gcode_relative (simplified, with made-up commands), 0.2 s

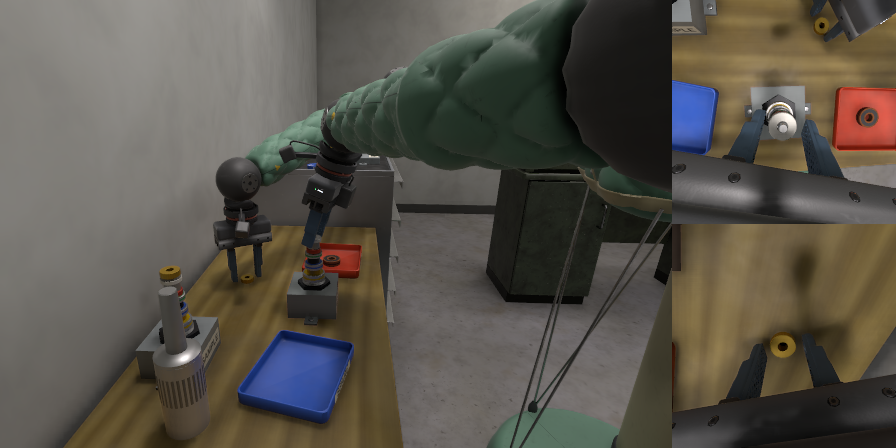R 841 303 22, 0 0 -100, 69 73 0, 41. L 664 341 150, 30 0 -95, 4 -100 1, 42. Camera 402 959 414, 31 -89 -34, -94 -34 1

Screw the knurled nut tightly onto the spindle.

T1 G91 G1 X-0.1 Y0.4 Z-5.6
T2 G91 G1 X0.1 Y1.1 Z18.8
